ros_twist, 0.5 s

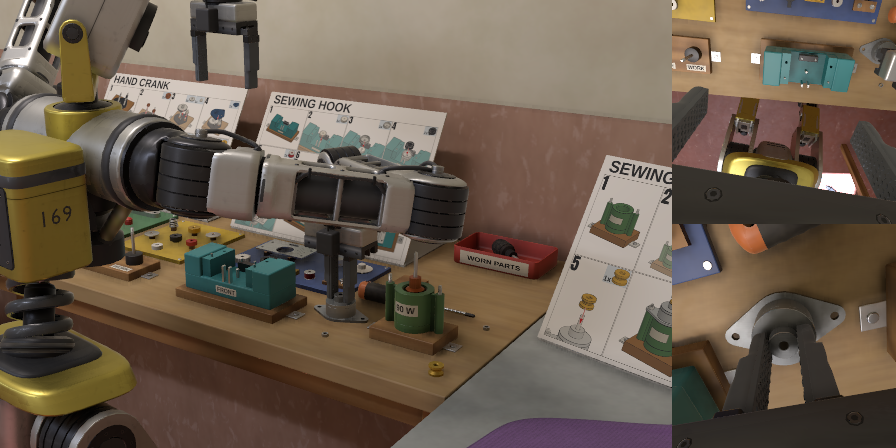R 375 -174 40, 0 0 -100, 11 -99 0, 21. L 346 52 367, 0 0 -100, 0 -100 0, 110. Base. Camera -667 -1100 608, 71 64 -31, 67 -74 0

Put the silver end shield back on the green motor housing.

right_twist: {linear: {x: 0.001, y: -0.015, z: 0.094}, angular: {x: 0.00, y: 0.00, z: 0.00}}
right_gripper: {position: 0.000}
left_twist: {linear: {x: 0.000, y: 0.000, z: 0.000}, angular: {x: 0.00, y: 0.00, z: 0.00}}
left_gripper: {position: 0.110}
cmd_vel: {linear: {x: 0.000, y: 0.000}, angular: {z: 0.000}}
